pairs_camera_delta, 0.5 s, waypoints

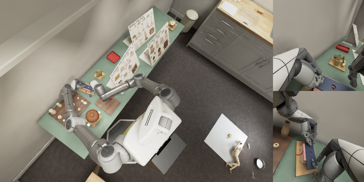R -398 -21 1333, -18 35 92, -55 -81 20, 19, tips 14 25 134, 17 75 135, 7 47 80, -11 43 71. L -500 -65 1358, 52 6 85, 28 93 -24, 0, tips 17 -40 134, 17 -61 135, 7 -47 80, -11 -43 71. Base. Camera 2151, 19 -34 -92

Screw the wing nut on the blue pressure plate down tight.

R: position x=+0 y=-4 z=-5 rotation rx=+0.5 ry=-0.8 rz=-2.3 grip=-4 thumb thumb_x=+1 thumb_y=+4 thumb_z=+0 index index_x=+0 index_y=-3 index_z=+0 middle middle_x=+0 middle_y=+1 middle_z=+0 ring ring_x=+0 ring_y=+0 ring_z=+0 | L: position x=-3 y=+3 z=+8 rotation rx=+0.2 ry=-0.6 rz=+0.2 thumb thumb_x=+0 thumb_y=+0 thumb_z=+1 index index_x=+0 index_y=-1 index_z=+0 middle middle_x=+0 middle_y=+0 middle_z=+0 ring ring_x=+0 ring_y=-1 ring_z=+1 | base forward=+0 left=+0 turn_left=+0.0
